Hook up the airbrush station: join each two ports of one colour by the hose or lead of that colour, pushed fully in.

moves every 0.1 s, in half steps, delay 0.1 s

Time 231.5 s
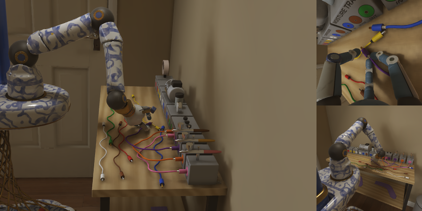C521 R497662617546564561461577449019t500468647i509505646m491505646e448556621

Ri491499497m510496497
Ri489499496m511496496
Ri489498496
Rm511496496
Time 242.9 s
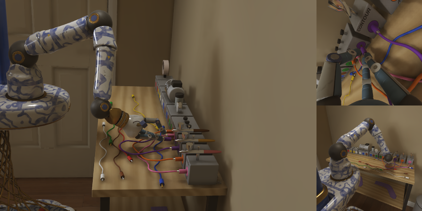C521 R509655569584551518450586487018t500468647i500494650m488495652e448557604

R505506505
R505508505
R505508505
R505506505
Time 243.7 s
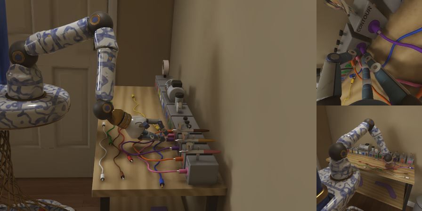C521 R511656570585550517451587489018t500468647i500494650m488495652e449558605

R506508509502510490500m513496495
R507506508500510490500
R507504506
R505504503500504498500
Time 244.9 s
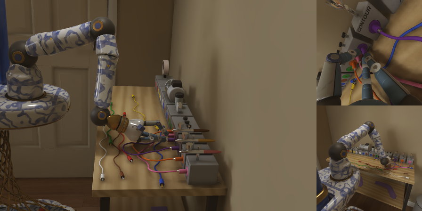C521 R513657571592538510462592494018t500468647i500494650m488495653e451563605

R522504505500500498500
hold
hold
Rm511499497
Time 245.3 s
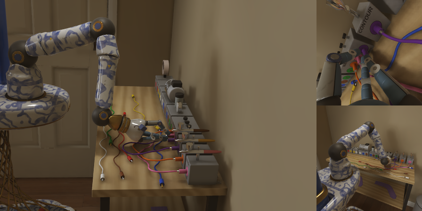C521 R514657572592538510463593494020t500468647i496495648m488491652e451564605

hold
R508506502500500500500
hold
Ri505507503m500518503
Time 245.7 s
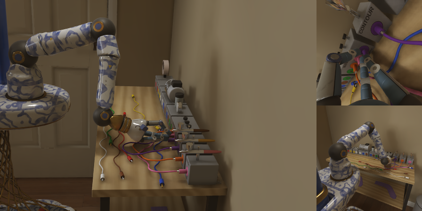C521 R515657572592537510463593494023t500468647i496494648m486489652e451564605

Ri508508505m498520504
Ri508508504
Ri509508504m500523503
Ri508508504m500523503
Ri507510504m500523503
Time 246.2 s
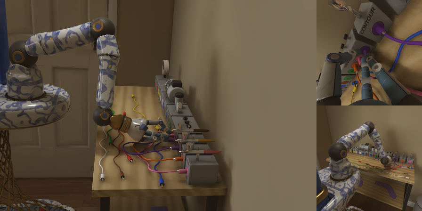C521 R515656572592537511464593494017t500468647i500498650m487494653e451564605

Ri507510503m500523503
Ri507511503
Ri509508503m500523502
Ri510505503
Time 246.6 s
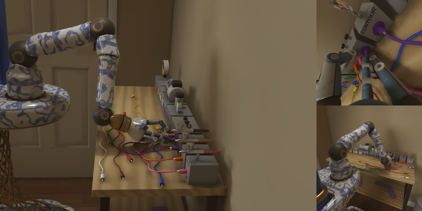C521 R515656572593536511464593494020t500468647i505506653m487496654e451564605

Ri512503502m500523502
Ri512503502
Ri511504502m500523503
Rt500513500i505501498m498519499
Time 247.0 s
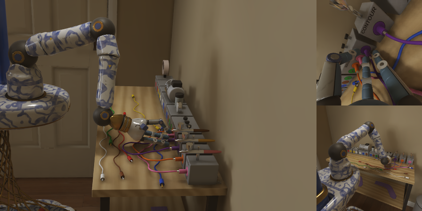C521 R515656572593536511464593494027t500468647i515510656m488496653e451564605

R502512502501502496500t500512500i499499490m489515488
R500510508504504489500i498498490m485523489
R499504506502504490500m482519491
Ri502501498m486516498
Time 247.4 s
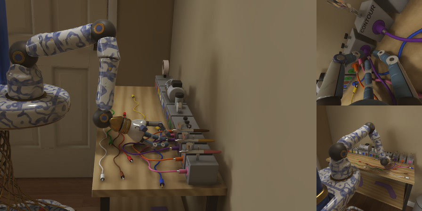C521 R516657573594532510468595496023t500479647i516509649m483507644e452566604

R497504503500500500500
Rm494508503
Rm497505504
R496506501m498503505
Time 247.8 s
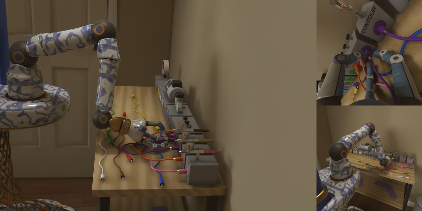C521 R516656573595531509470595497032t500480647i518510647m474518642e452566604

Rm500501505
Rm501500504
Rm502498503
Rm502497502
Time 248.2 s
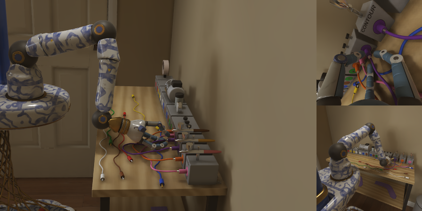C521 R515657573595531510469595497031t500480647i518510647m477517647e452566604

Rm503496501
Rm503496500
Rm503496499
Rm502496499
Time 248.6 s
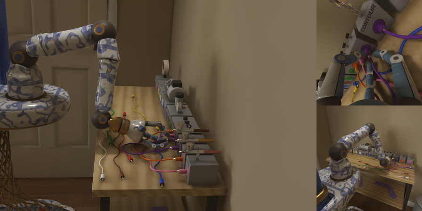C521 R515657573595531510469595497027t500480647i518510647m480513648e452566604

Rt500502500i498499500m505495499
R500506502t500505500i495497500m507495499
R499512504t500505500m506496499
Rt500505500i495497500m505497499
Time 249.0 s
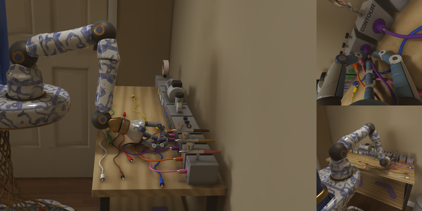C521 R515658574595531510469595497018t500483647i515509647m487508647e452566604

Rt500503499i495497498m505497498
Rt500514493i482490489m518490489
R500502500t500524485i472484477m528484477
R502500500i473485479
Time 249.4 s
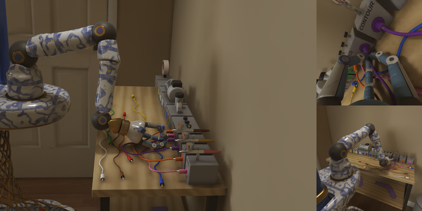C521 R515658574595531510469595497003t500490645i509504645m493503645e453567605

R504496499t500516491i479489485m520489485
R510498500t500511494i483492490m516492490
R516500501t500507497i488495494m511494494
R520500502t500503499i494497497m506497497
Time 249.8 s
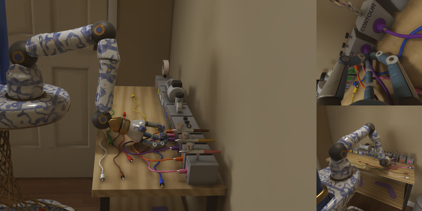C521 R515657574595531510469595497003t500490644i510504645m493503644e452567605

R526502503t500501500i495498499m504498499
R530502504t500502500i494497498m505497498
R533502507t500502499i493496497m506496497
R535504507t500501500i492494496m508494496
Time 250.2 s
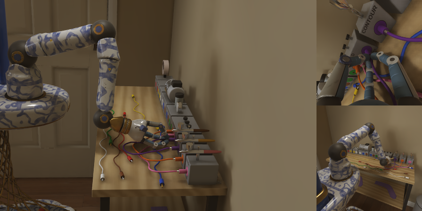C521 R517656574595531509469595497003t500493643i510507646m493506645e452566605

R534504505t500502500i491493495m509493495
R532502503t500502500i490492494m510492494
Rt500502500i489491493m511491493
R516506501t500503499i488490492m512490492
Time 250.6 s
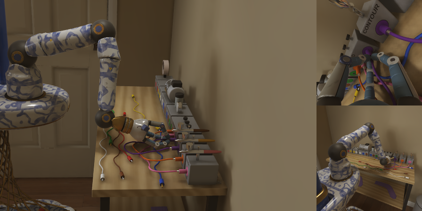C521 R518656574594532509469595497003t500495642i509509645m492507645e452566606

R502508500t500503499i487489492m513489492
R494508499t500505498i486489491m514489491
R490506500i485489490m515490490
Rt500508495i484490489m516490489
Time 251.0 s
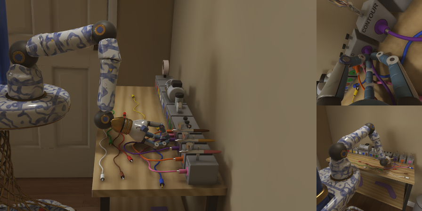C521 R517657574595531510469595497003t500492644i510506645m493504645e453566605

R494504499t500510494i482490488m517490488
Rt500511494i481489488m518490488
Rt500512494i480489487m519490487
Rt500500498i494497496m506497495
Rt500478499i503502500m490506499
Rt500484495i505504499m487508499
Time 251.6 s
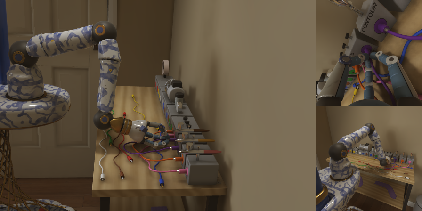C521 R517657574595531510470595497003t500491644i510505646m493503645e452567605

Rt500478498i505504499m488509498
Rt500491502i501501500m496504502
Rt500496505i499499501m502500503
Rt500501504i498499502m504499504
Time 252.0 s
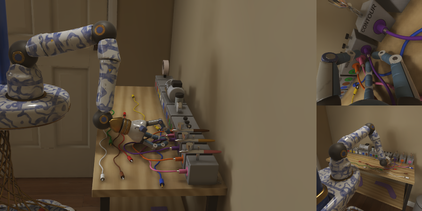C521 R516657574595531509469595497029t500467642i514508645m484508642e452567605

hold
Rt500500501
hold
hold
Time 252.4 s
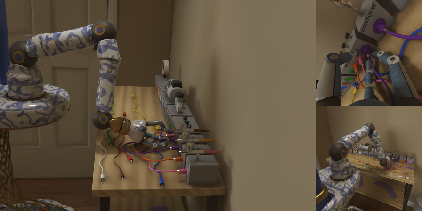C521 R516657574595531510469595497024t500468646i512507647m488507646e452567605

R500498500500500510500
R498496502498500520500
R496494501497500526500
R496492499496500528500
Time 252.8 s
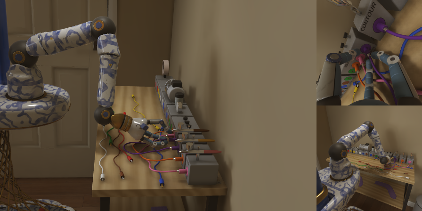C521 R516657574591540509460592496024t500468646i512507647m489507646e451563607

R496492499498500530500
R496492499498500530500
R498494500497500526500
R498496500496500520500
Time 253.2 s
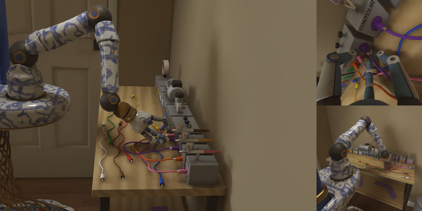C521 R515655574581559509442581494024t500468646i512507647m488507646e447553611

R500498500498500512500
hold
hold
hold
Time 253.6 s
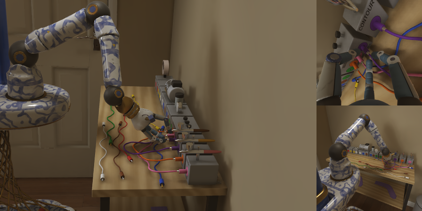C521 R514655574576564508436576493024t500468646i512507647m488507646e445550613

R488480508500498500500
R475460519500494500500
R472464547500482500500
R474480576500470500500
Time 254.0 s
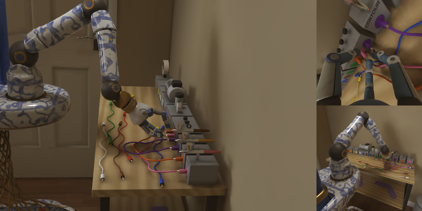C521 R511649577576564510436577491024t500468646i512507647m488507646e442545614

R475494591502464500500
R476500595502462500500
R480502594502462500500
R480504594500462500500
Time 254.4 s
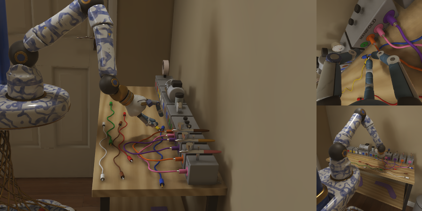C521 R506647597571564529441576475024t500468646i512507647m488507646e439540617

R480502594500460500500
R480502594502462500500
R480502592502462500500
R478502593502462500500
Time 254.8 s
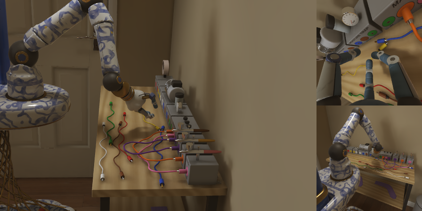C521 R501647618560564548450577459024t500468646i512507647m488507646e437539622

R480502592500462500500
R480502594500462500500
R480502592502462500500
R480502594502462500500
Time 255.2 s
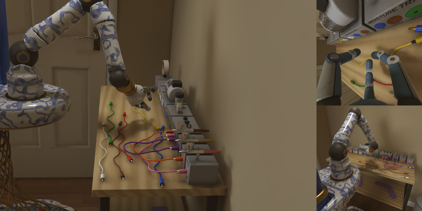C521 R496647639544565563464576447024t500468646i512507647m488507646e436539627

R482502594500462500500
R480502594500464500500
R480502594502464500500
R482502594502462500500e496510538
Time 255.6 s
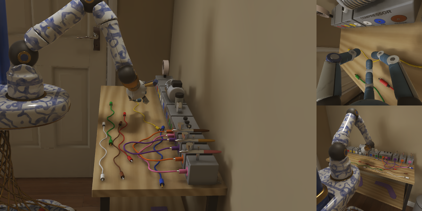C521 R492647660524565572480576439024t500468646i512507647m488507646e435540633

R482502592500462500500
R482502594500464500500
R482504592500464500500
R482508592500464500500
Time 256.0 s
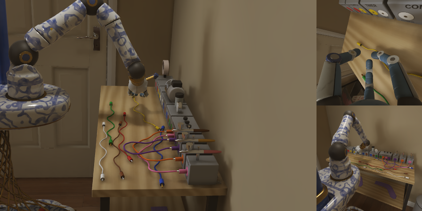C521 R487647682503565576497576435024t500468646i512507647m488507646e435543642

R482514592502464500500
R482522586502466500500
R485524568500474500500
R488520548500484500500
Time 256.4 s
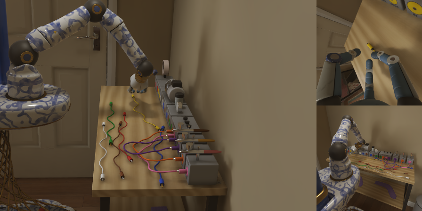C521 R483650701482565574514576437024t500468646i512507647m488507646e437551650

R495512525
R498506508
hold
hold
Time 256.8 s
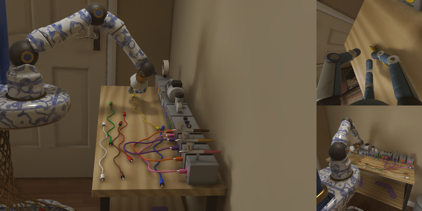C521 R482652706479565573517576438024t500468646i512507647m488507646e438555653

R501518504500506498500
R502536509500510498500e500510510
R502540509500510500500e501514513
R501536506500510500500
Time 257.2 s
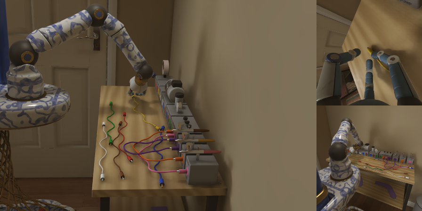C521 R482657707483565574515576437024t500468646i512507647m488507646e438557654

R501528504
R500520502
R500512500
R500506500
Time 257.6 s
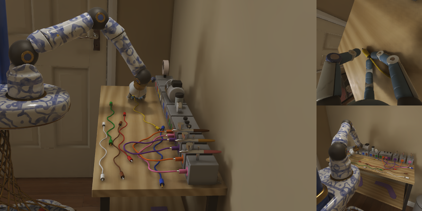C521 R482662708485564575513576437023t500468646i512506646m488506646e439560655

Ri499503501m500501501
Ri499504501m500502501
Ri499506501m500504502
Ri500507502
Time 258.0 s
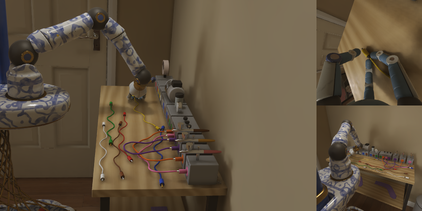C521 R482662708485564575513576437023t500468646i511505646m488506646e439560655

Ri500508502m500505502
Ri501509501m499506501
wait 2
R498504500
R497502503
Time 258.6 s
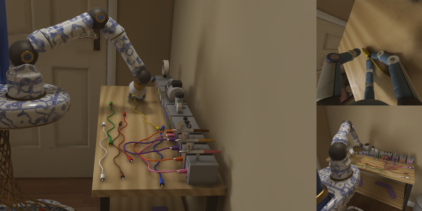C521 R482662708485564575513577437024t500468646i512507646m489507647e439560655

R497504503
R498508502
R498510502
hold
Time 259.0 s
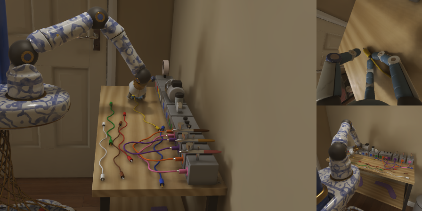C521 R482661708486564575513577437025t500468646i512509646m489509647e439560655

hold
Ri492493499m507493498
Ri490491498m509491497
Rm508492498
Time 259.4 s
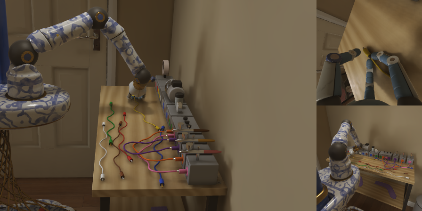C521 R482662709486565575513576437020t500468646i509505646m491506646e439560655

Ri492495497m507495497
Ri492496497m507496497
Ri492495497m507495497
Rm508495497
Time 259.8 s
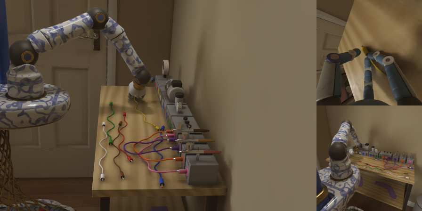C521 R482662709485565575513576437016t500468646i507499647m492499647e439560655

Ri491495497m508495497
Ri491495496m508495496
Ri491495496m508495496
Ri491495496m509495496
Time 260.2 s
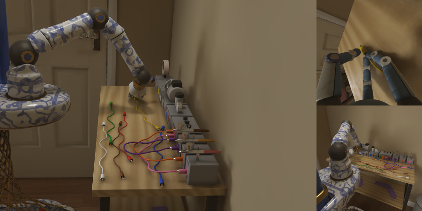C521 R482662709485565575513576437017t500468646i506495647m492495647e439560655

Ri491495496m509495496
Ri491495496m509495496
Rm509495496
Rm509495496
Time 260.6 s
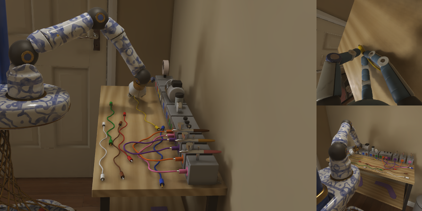C521 R482662709485565575513576437022t500468646i506490647m492490647e439560655

Rm509495496
Rm509495495
Rm508495495
hold
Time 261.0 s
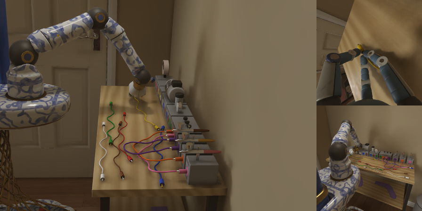C521 R482662709485565575513576437024t500468646i507488647m493488647e439560655

hold
R500486500m508496496
R500468500
R500464500
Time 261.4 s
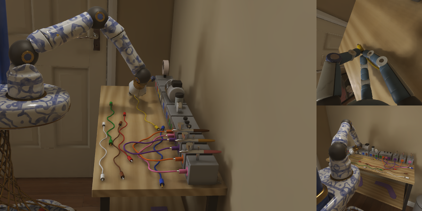C521 R482660709485565575513576437025t500468646i507487647m493487647e439559655

R500470500
R498484500
hold
R500502500
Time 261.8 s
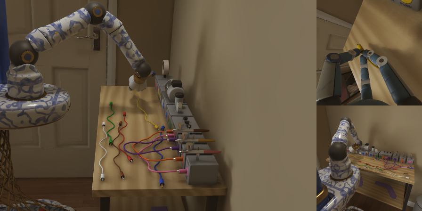C521 R482654709485565575513576437025t500468646i507487647m493487647e436555655

hold
hold
Ri500515501m493503502
Ri503518502m493511502
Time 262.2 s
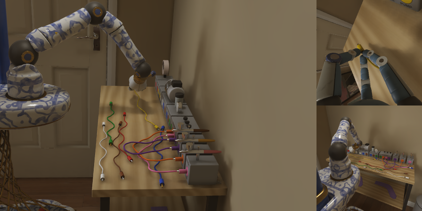C521 R482654709485565575513576437025t500468646i507487647m493487647e436555655

Ri504517502m495514502
Ri506509500m495513501
Ri504504498m498508499
Rm500505498
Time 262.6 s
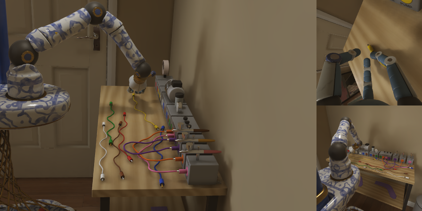C521 R482654709485565575513576437022t500468646i510506648m487501649e436555655

hold
Rm501503499
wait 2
R502482490
R504468480
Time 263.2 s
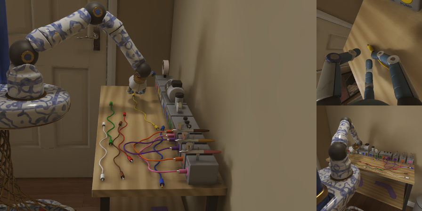C521 R482654709485565575513576437024t500468646i512507646m488506647e436555655

R505484475
R505510477
R505516487
R501508494
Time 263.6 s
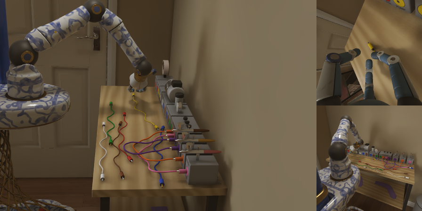C521 R483651704485565575513576437024t500468646i512507646m488506647e436552652

hold
hold
R498508518502504500500
R496514536502510500500
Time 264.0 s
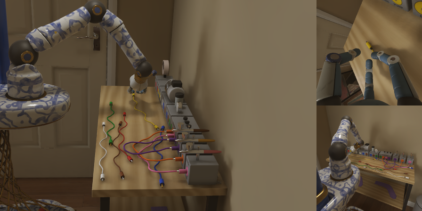C521 R483652703485565575513576437024t500468646i512507646m488506647e437553652

R495516544500512500500
R493518543498512500500
R494522536500512500500
R497526524500512500500
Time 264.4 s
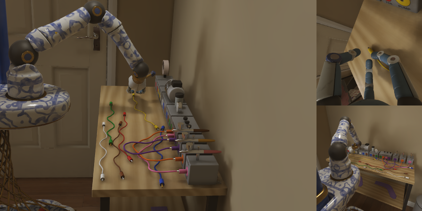C521 R482655712491564576507577436024t500468646i512507646m488506647e435554655

R498526512500508500500
R497520503500504498500
R488512499500496498500
R478506497500488500500
